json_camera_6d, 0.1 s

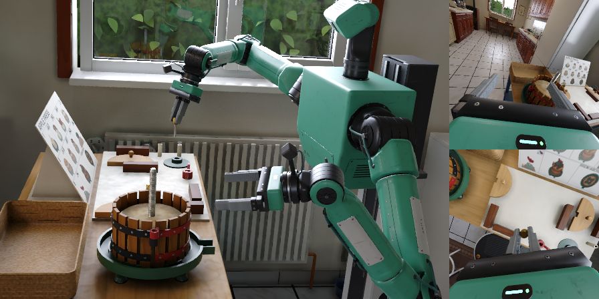R -159 -99 1970, -35 93 7, -63 -29 72, 16. L 4 86 1272, -98 7 20, 16 -42 89, 110. Base. Camera 801, 7 -94 -32
{"right": {"position": [-0.159, -0.099, 1.970], "rotation": [-0.694, -0.209, -0.689, -0.630, -0.286, 0.722], "gripper": 0.016}, "left": {"position": [0.004, 0.086, 1.272], "rotation": [-0.146, -0.904, -0.403, 0.158, -0.423, 0.892], "gripper": 0.110}, "base": [0.000, 0.000, 0.000]}

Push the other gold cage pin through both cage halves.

{"right": {"position": [-0.157, -0.094, 1.917], "rotation": [-0.648, -0.195, -0.736, -0.683, -0.279, 0.675], "gripper": 0.000}, "left": {"position": [0.004, 0.086, 1.272], "rotation": [-0.145, -0.904, -0.403, 0.159, -0.423, 0.892], "gripper": 0.110}, "base": [0.000, 0.000, 0.001]}
